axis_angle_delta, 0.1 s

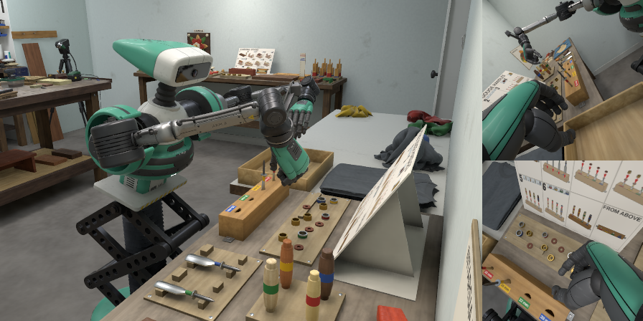R 564 -171 187, -58 46 -67, 81 23 -54, 10, tips 15 29 124, 15 64 125, 7 44 74, -10 41 66, -21 39 60. L 427 291 149, 3 -34 -94, -8 94 -34, 34, tips 15 -22 125, 21 -71 125, 4 -71 126, -12 -72 122, -27 -74 109. Base. Camera 901 -1038 524, -43 84 -32, 89 45 0

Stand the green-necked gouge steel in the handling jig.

right position: -0.4 -5.1 -1.1; rotation: -0.52 -0.05 -0.85 17.6; gripper: 0.9; thumb: 0.0 0.0 0.0; index: 0.0 0.0 0.0; middle: 0.0 0.0 -0.1; little: 0.0 0.0 0.0
left position: 0.0 0.0 0.0; rotation: 0.85 -0.52 0.07 0.1; gripper: 3.4; thumb: 0.0 0.0 0.0; index: 0.0 0.0 0.0; middle: 0.0 0.0 0.0; little: 0.0 0.0 0.0
